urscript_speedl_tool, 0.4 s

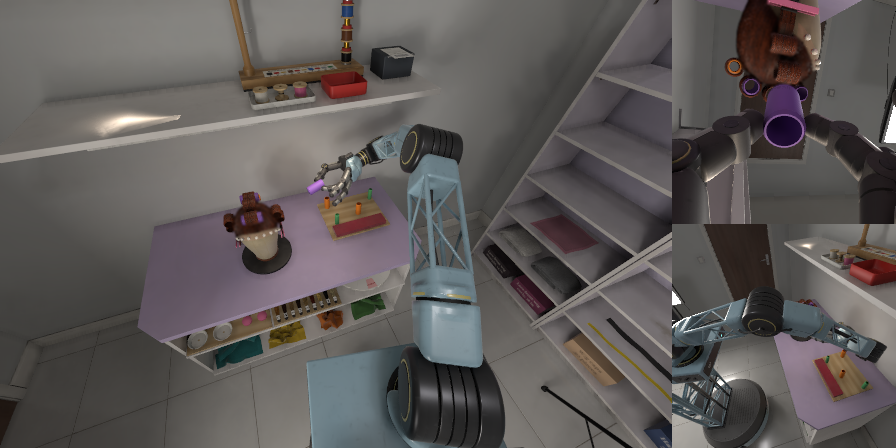R -53 646 803, -83 26 -49, 53 9 -85, 29, tips 0 -27 176, 30 95 176, 0 25 178, -30 95 176. Base. Camera 938, 0 74 67, 100 0 0

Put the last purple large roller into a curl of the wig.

speedl(in_tool([-0.081, 0.041, 0.230, 0.20, -0.45, 0.80]), a=5)
rq_move(230)
set_thumb([0.000, 0.000, 0.000])
set_index([0.000, 0.000, 0.000])
set_middle([0.000, 0.000, 0.000])
set_ring([0.000, 0.000, 0.000])
set_base([0.000, 0.000, 0.000])
